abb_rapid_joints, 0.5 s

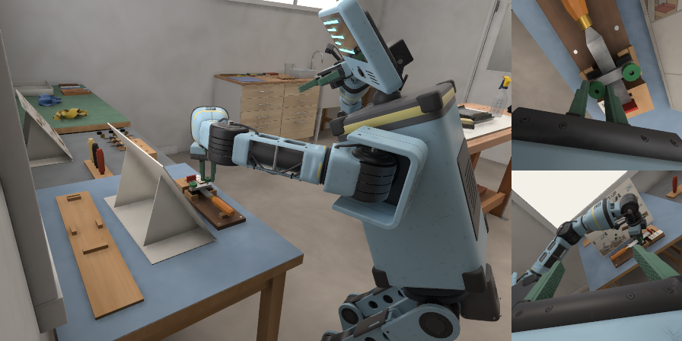R joints 103 38 -24 136 -91 78 52, 368 -72 418, 40 84 -37, 78 -52 -34, 110. L joints 119 18 -97 63 -85 85 165, 627 132 79, 0 0 -100, 87 50 0, 25. Torso joints 408. Base. Camera -88 932 567, 50 -77 -39, -82 -56 7
T_ROB_R: MoveAbsJ [102.7,37.6,-24.1,136.2,-90.7,78.1,52.2], vmax, fine, tool0;
T_ROB_R: g_MoveTo 110.0;
T_ROB_L: MoveAbsJ [118.6,18.0,-96.9,63.1,-85.2,85.4,164.7], vmax, fine, tool0;
T_ROB_L: g_MoveTo 24.7;
Set_torso [408.5];
Set_base [0.0,0.0,0.0];

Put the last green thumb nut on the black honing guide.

T_ROB_L: MoveAbsJ [118.2,18.0,-97.0,63.1,-85.5,84.9,165.2], vmax, fine, tool0;
T_ROB_L: g_MoveTo 0.0;
Set_base [-0.1,0.1,0.0];
